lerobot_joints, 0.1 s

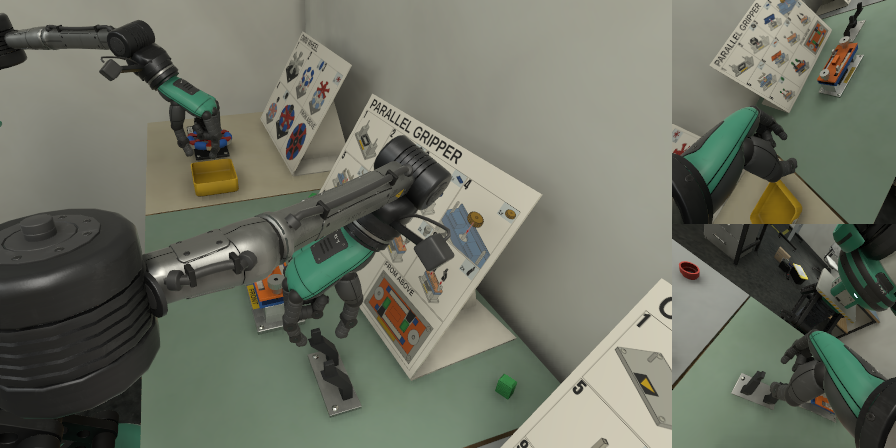R joints 102 30 -99 61 117 -115 -143, 514 -212 936, 2 1 -100, -100 5 -2, 20, tips 16 22 124, 15 71 126, 6 43 74, -10 40 66, -21 39 60. L joints 88 94 -73 134 87 -57 12, 416 263 982, 1 0 -100, -87 49 -1, 20, tips 15 -22 124, 15 -71 125, 6 -43 74, -9 -40 66, -21 -39 59. Torso joints 227. Base. Camera 406 -577 1342, 27 79 -55, 95 -31 2
{"right_j1.pos": 102.0, "right_j2.pos": 30.5, "right_j3.pos": -98.7, "right_j4.pos": 61.1, "right_j5.pos": 117.3, "right_j6.pos": -114.9, "right_j7.pos": -143.0, "right_grip.pos": 21, "right_thumb_x.pos": 15.6, "right_thumb_y.pos": 21.9, "right_thumb_z.pos": 124.2, "right_index_x.pos": 15.2, "right_index_y.pos": 71.4, "right_index_z.pos": 125.5, "right_middle_x.pos": 6.2, "right_middle_y.pos": 43.1, "right_middle_z.pos": 74.2, "right_ring_x.pos": -10.1, "right_ring_y.pos": 39.8, "right_ring_z.pos": 65.9, "right_little_x.pos": -21.5, "right_little_y.pos": 38.6, "right_little_z.pos": 59.9, "left_j1.pos": 87.7, "left_j2.pos": 94.0, "left_j3.pos": -72.9, "left_j4.pos": 133.6, "left_j5.pos": 87.4, "left_j6.pos": -57.5, "left_j7.pos": 12.3, "left_grip.pos": 20, "left_thumb_x.pos": 14.6, "left_thumb_y.pos": -22.4, "left_thumb_z.pos": 124.3, "left_index_x.pos": 15.3, "left_index_y.pos": -70.9, "left_index_z.pos": 125.4, "left_middle_x.pos": 6.4, "left_middle_y.pos": -43.2, "left_middle_z.pos": 74.3, "left_ring_x.pos": -9.5, "left_ring_y.pos": -40.1, "left_ring_z.pos": 65.9, "left_little_x.pos": -21.4, "left_little_y.pos": -39.0, "left_little_z.pos": 59.4, "t1.pos": 226.6, "forward.pos": 0.0, "left.pos": 0.0, "turn_left.pos": 0.0}

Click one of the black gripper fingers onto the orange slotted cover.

{"right_j1.pos": 102.6, "right_j2.pos": 30.9, "right_j3.pos": -101.4, "right_j4.pos": 61.1, "right_j5.pos": 116.3, "right_j6.pos": -114.5, "right_j7.pos": -147.5, "right_grip.pos": 21, "right_thumb_x.pos": 15.8, "right_thumb_y.pos": 22.0, "right_thumb_z.pos": 124.2, "right_index_x.pos": 15.1, "right_index_y.pos": 71.0, "right_index_z.pos": 125.5, "right_middle_x.pos": 6.1, "right_middle_y.pos": 43.2, "right_middle_z.pos": 74.5, "right_ring_x.pos": -10.2, "right_ring_y.pos": 39.8, "right_ring_z.pos": 65.8, "right_little_x.pos": -21.2, "right_little_y.pos": 38.6, "right_little_z.pos": 60.0, "left_j1.pos": 87.7, "left_j2.pos": 94.0, "left_j3.pos": -72.9, "left_j4.pos": 133.6, "left_j5.pos": 87.5, "left_j6.pos": -57.5, "left_j7.pos": 12.3, "left_grip.pos": 20, "left_thumb_x.pos": 14.7, "left_thumb_y.pos": -22.3, "left_thumb_z.pos": 124.2, "left_index_x.pos": 15.2, "left_index_y.pos": -71.0, "left_index_z.pos": 125.4, "left_middle_x.pos": 6.4, "left_middle_y.pos": -43.2, "left_middle_z.pos": 73.7, "left_ring_x.pos": -9.4, "left_ring_y.pos": -40.1, "left_ring_z.pos": 65.1, "left_little_x.pos": -21.3, "left_little_y.pos": -39.0, "left_little_z.pos": 59.5, "t1.pos": 226.3, "forward.pos": 0.0, "left.pos": 0.0, "turn_left.pos": 0.0}
